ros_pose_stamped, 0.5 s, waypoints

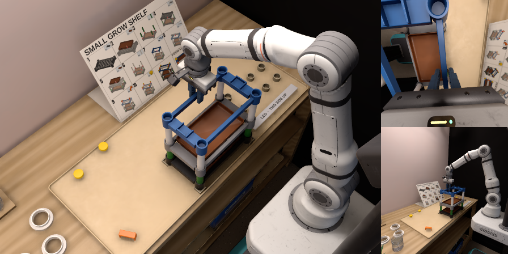R 519 43 253, 0 0 -100, 100 3 0, 21. Base. Camera -27 625 1286, 39 -40 -83, -71 -70 0
pose: {position: {x: 0.5190, y: 0.0426, z: 0.2526}, orientation: {x: -0.696, y: -0.718, z: 0.000, w: 0.001}}
gripper: {position: 0.0210}
base: {forward: 0.0000, left: 0.0000, turn_left: 0.000}

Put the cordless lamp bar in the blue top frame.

pose: {position: {x: 0.5185, y: 0.0417, z: 0.2751}, orientation: {x: -0.696, y: -0.718, z: -0.003, w: 0.000}}
gripper: {position: 0.0264}
base: {forward: -0.0003, left: 0.0000, turn_left: 0.000}
